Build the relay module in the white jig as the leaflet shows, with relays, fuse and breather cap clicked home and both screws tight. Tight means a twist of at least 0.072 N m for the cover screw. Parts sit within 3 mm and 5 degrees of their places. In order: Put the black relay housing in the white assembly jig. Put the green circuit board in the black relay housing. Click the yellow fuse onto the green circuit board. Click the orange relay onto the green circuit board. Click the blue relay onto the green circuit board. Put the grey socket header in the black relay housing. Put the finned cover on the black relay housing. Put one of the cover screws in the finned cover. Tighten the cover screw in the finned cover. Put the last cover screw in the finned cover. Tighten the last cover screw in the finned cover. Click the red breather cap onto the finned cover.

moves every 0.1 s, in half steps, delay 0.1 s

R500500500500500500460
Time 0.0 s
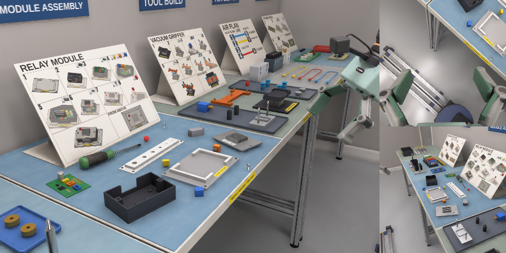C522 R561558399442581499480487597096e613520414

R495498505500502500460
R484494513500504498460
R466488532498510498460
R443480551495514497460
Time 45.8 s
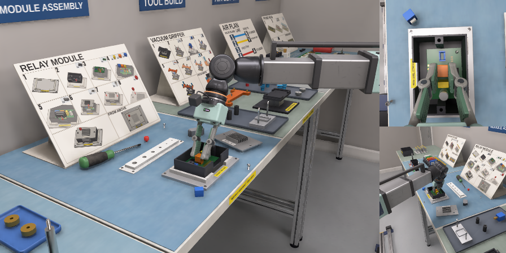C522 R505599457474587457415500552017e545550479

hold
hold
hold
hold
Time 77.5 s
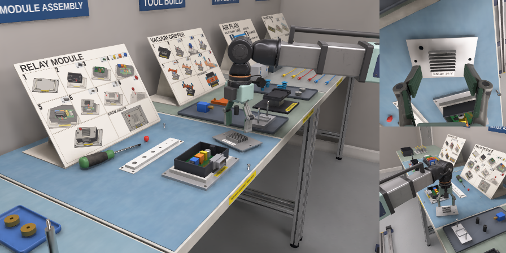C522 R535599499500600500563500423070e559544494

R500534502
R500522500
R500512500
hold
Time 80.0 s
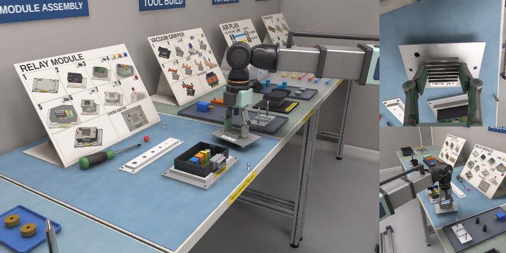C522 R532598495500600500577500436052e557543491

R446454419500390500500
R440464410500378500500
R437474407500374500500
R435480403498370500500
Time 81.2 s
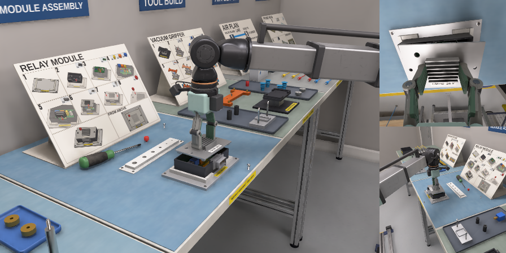C522 R507591458500600500556500583052e532537460

R497500495
hold
hold
hold
R500500500
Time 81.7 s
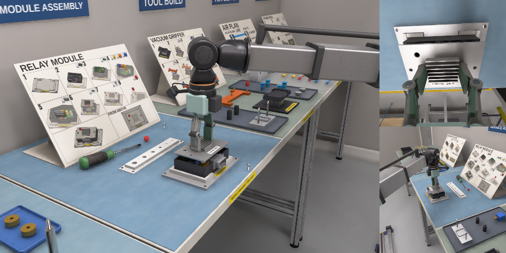C522 R507592457500600499553500585052e531537459

R500502500502500500500
R500508500
R500512498
R500516498502498498500
R502516498
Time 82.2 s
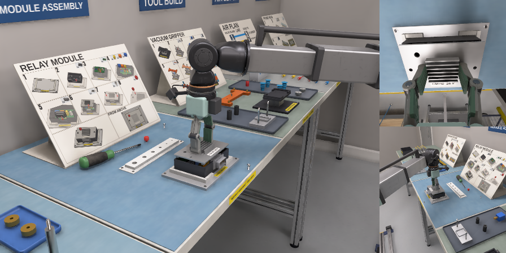C522 R507593457500600500553500585052e531538459

R502514500
R502510500
R500506500
hold
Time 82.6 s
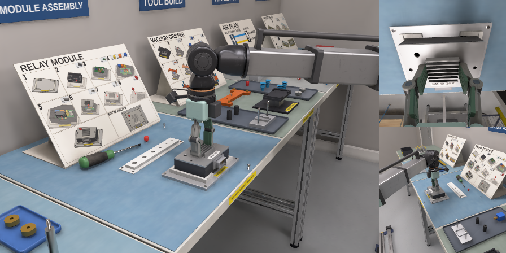C522 R507595457501600500552499585052e531540458

hold
R500504500502500500515
R500504500502500500510
hold
hold
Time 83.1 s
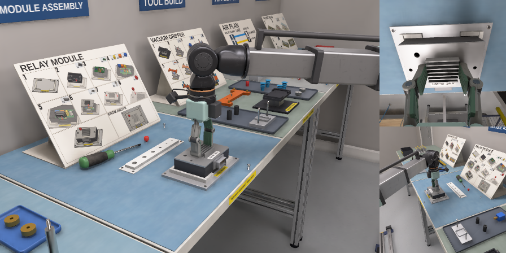C522 R507595457501600500552499585056e531540458

hold
hold
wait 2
R502490500
R506482501
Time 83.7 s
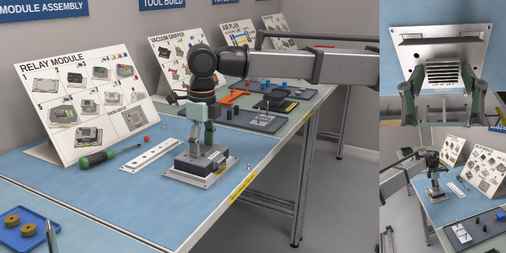C522 R507596457501600501552499585062e531541458

R522468499500496500500
R547460498500490500500
R583464495500480500500
R613476495498472500500
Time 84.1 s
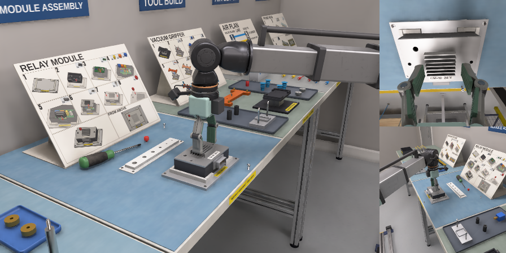C522 R509592457501600501551499586062e534537458

R629498493498468500500
R626514496498470502465
R601524495498476500500
R571524497498482500500
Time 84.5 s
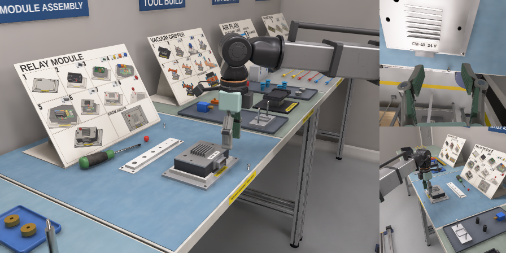C522 R530590456500600500535500594060e557537458

R540518498
hold
hold
hold
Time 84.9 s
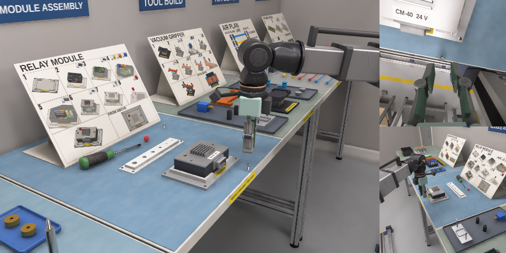C522 R537593455500600500529500596027e562539458

hold
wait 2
R502496498500506498500
R505490493497518496492
R509486484494540493500
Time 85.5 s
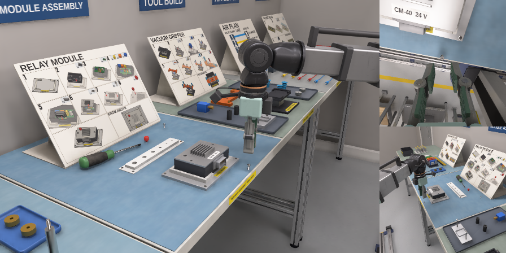C522 R537593455501600499532501595027e562538458

R515484474492562489500
R520488467488586484500
R523490463487604478500
R522496461488616472500
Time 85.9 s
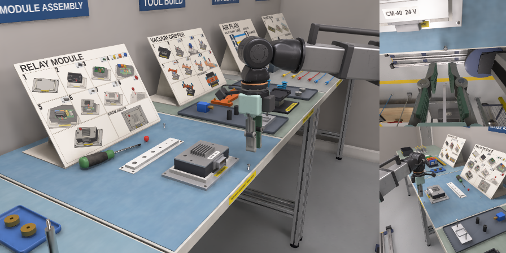C522 R540591450506599492567502574019e561537457

R522498461491620467500
R522500461494622462500
R524502460497622458500
R525502462501620455500
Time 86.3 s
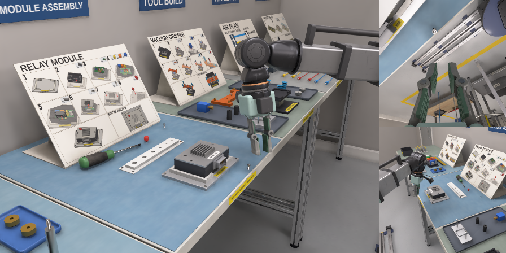C522 R544590444516597480598488518019e559538457

R525504462502618451500
R523504463505618448500
R522506461508616443500
R522504461512614440500
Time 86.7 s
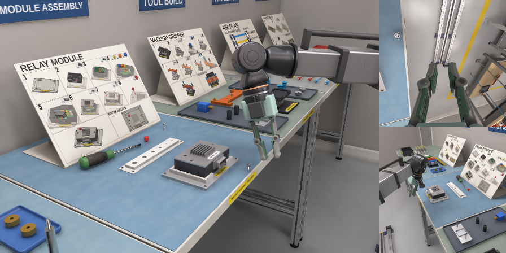C522 R547591439524592470586465464019e558540458

R522506461513612438500
R523506463517608435500
R523508463520606430500
R523506463521604426500
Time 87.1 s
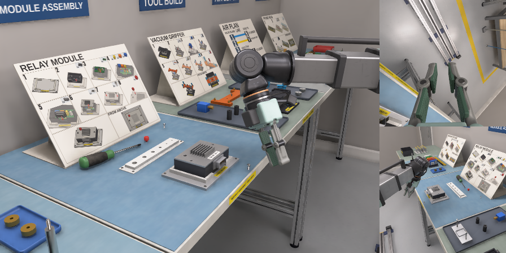C522 R551592432534584458527448419019e556545458

R523508463525600423500
R523510463526598421500
R523512463530594418500
R521514465530586420500
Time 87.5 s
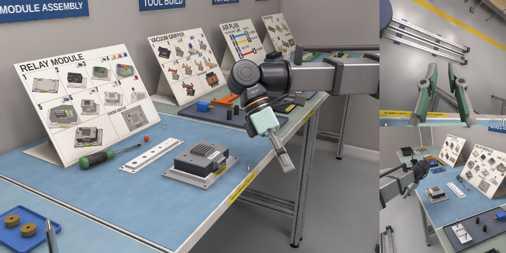C522 R555594426542574448460463416019e555551458

R522516467527576427500
R517514472522558440500
R514512479518540457500
R508508488511524473500
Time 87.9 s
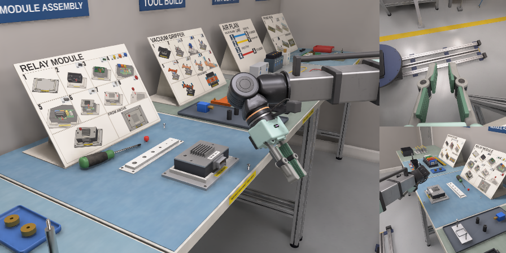C522 R557596421547566441427492432019e555556457

hold
R502502498
hold
hold
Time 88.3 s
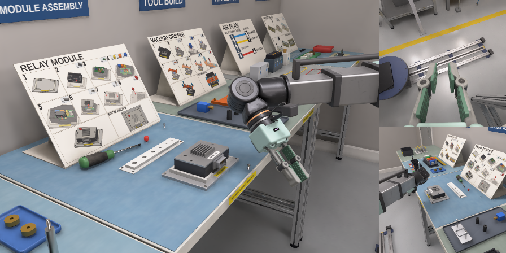C522 R558596420548564440422500438019e556559457

hold
R497498505498492509500
R492498512494484518508
R487496523489468535500
R480494533484454550500
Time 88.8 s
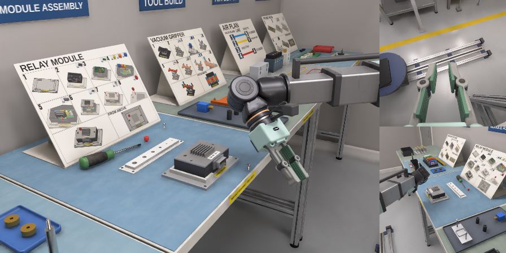C522 R557596422547566442427492432027e555557457

R476492542481436565500
R473492545479424574500
R473492545480414578500
R473492545482408577500
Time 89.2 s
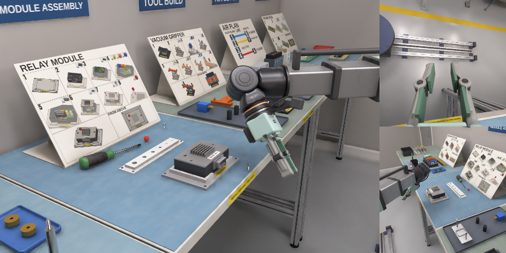C522 R553595428540577450465463414027e555551459

R473492545485402575500
R473494545487400572500
R473494545490396568500
R473494545493394563500
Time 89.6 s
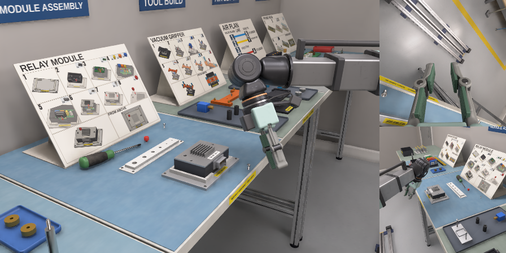C522 R549594435530588463530454416027e557545459

R473494545498390558500
R473494547501388555500
R473494547502386551500
R473494547506386548500
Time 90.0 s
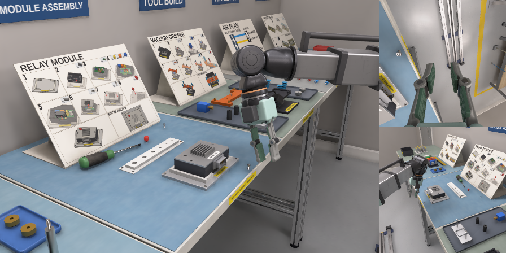C522 R545593443519595477583471452027e558541458

R473494547509384543500
R473496545512384538500
R473500545515390532500
R472502543518400527500
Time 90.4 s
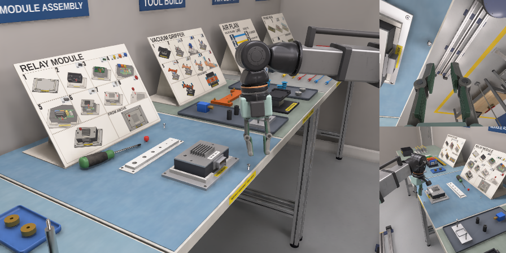C522 R541592449509599489600491503027e560539458

R479504535516422519500
R485504526513444514500
R491504516508466507500
hold
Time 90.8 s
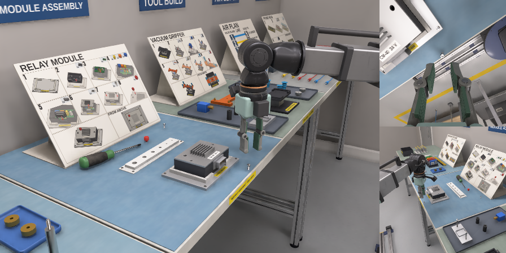C522 R537593455500600500589500545027e562539457

hold
hold
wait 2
R500508500
R500518500
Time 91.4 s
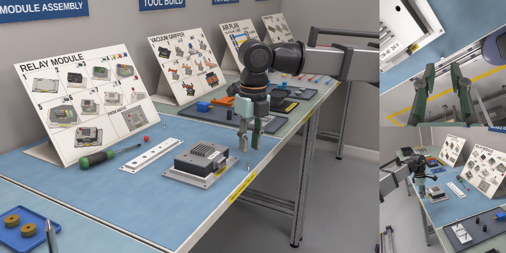C522 R537593455500600500588500547027e562539457

R500534500
R500546500
R500550500
R500546500
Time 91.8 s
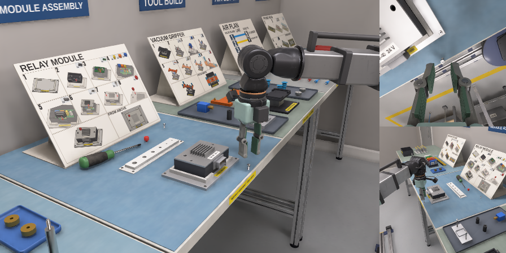C522 R537597455500600500588500547027e562542457

R500534500
R500522500
hold
R500506500
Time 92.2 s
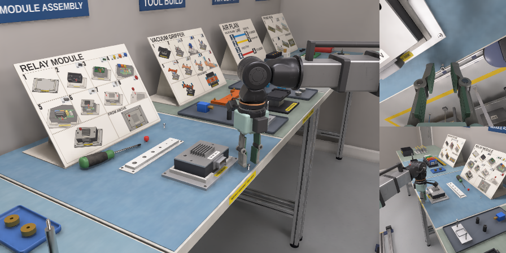C522 R537604455500600500588500547027e562548457

hold
R500500500500500500473
R500500500
hold
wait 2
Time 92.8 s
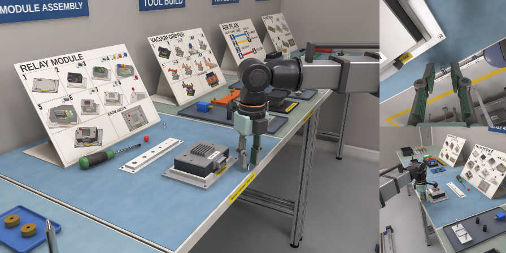C522 R537604455500600500588500547027e562548457

hold
hold
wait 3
R500492500
R500482500
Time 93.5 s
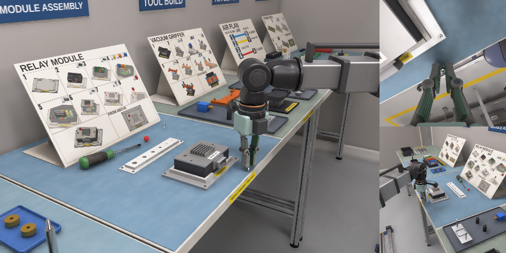C522 R537604455500600500588500547008e562548457

R496460499500496500500
R489442498500490500500
R470426492500474500500
R450418486500458500500
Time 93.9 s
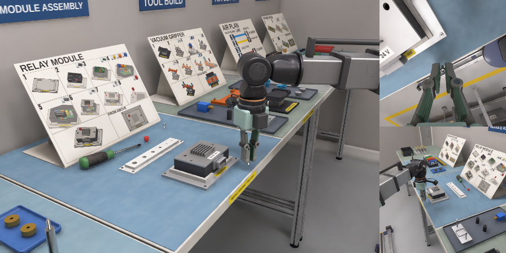C522 R536599455500600500587500549008e561544457

R420426478500436500500
R394440471500418500500
R374464465500406500500
R367486463500402500500
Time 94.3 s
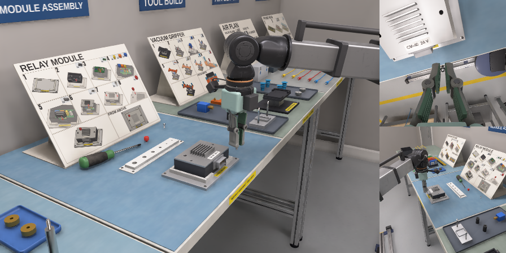C522 R524587452500600500564500577008e545532453

R376508465498410500500
R392522472498422500500
R420528480498440500500
R446526487500460500500
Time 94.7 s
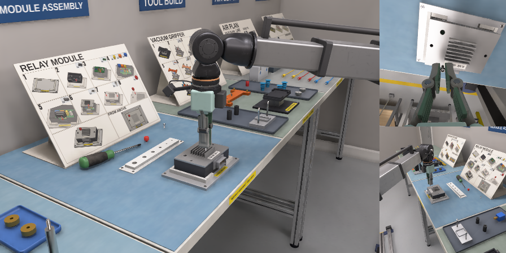C522 R504588446500600500522500598008e527534449

R472518492500478502500
hold
hold
R500502500500498500500
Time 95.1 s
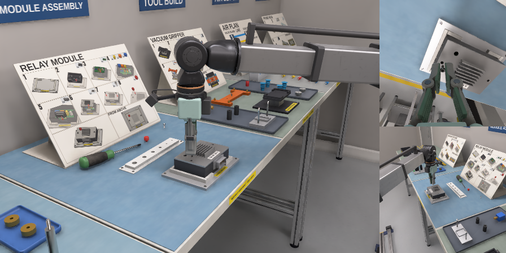C522 R499590445500600500508500600008e524536448

hold
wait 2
R500502498
R498506498500500498500
R498508498
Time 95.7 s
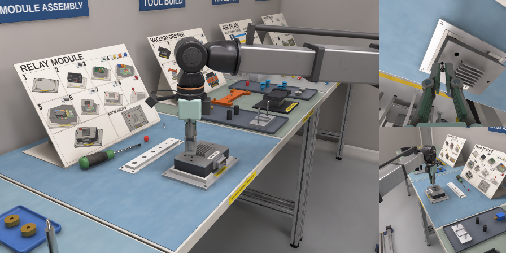C522 R499591445500600500508500600008e524536448

R498512500
R500514500500500498500
R500516500
R500516500
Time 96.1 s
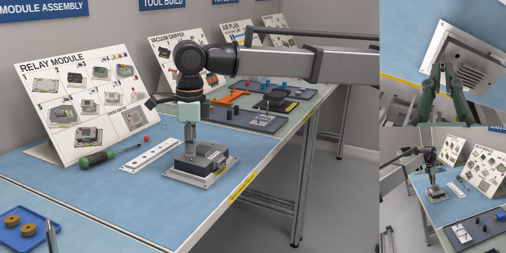C522 R499592445501600500508500600008e523537448

R500514500
R500510500
hold
hold
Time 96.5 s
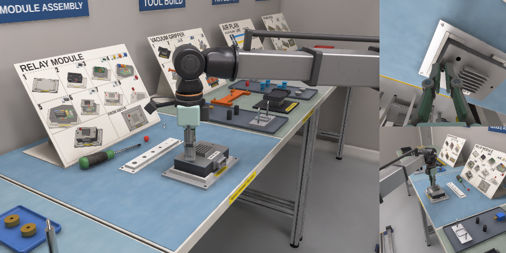C522 R499594445501600500508500600008e523539448

R500504500500508500500
R500504500500522500500
R500504500500564500500
R500504500500606500500
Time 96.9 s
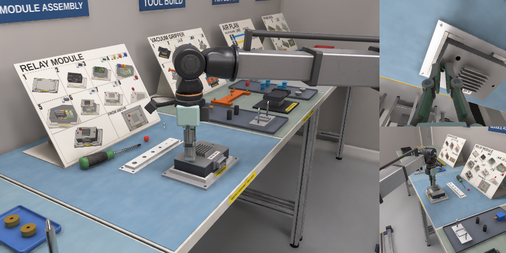C522 R499594445501600500514500599008e523539448

R500504500500640500500
R500504500500656500500
R500504500500662500500
R498504500500664500500
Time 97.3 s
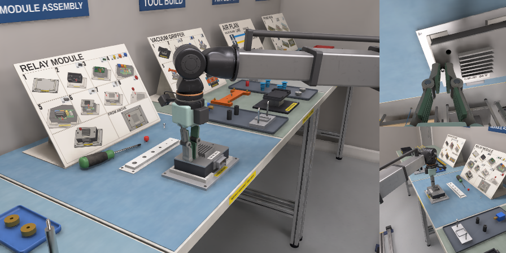C522 R499594445500600499583500556008e523539449

R498504500500666500500
R498504500500666500500
R498504500500666500500
R498504500500666500500
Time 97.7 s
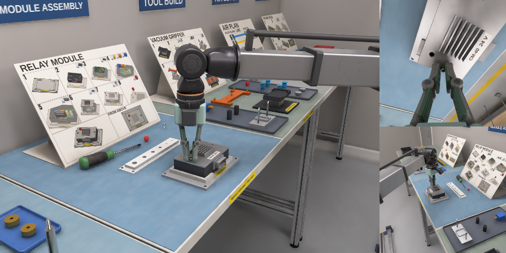C522 R499594445500600499596500471008e524539449

R500504502500666500500
R498504502500666500500
R498504502500666500500
R498504502500666500500
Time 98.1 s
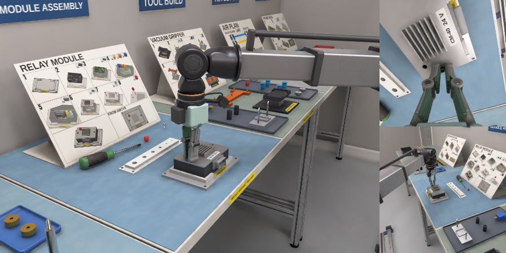C522 R499594445499600499537500407008e525539449

R498504502500666500500
R498504502502666500500
R498504502502666500500
R498504502502666500500
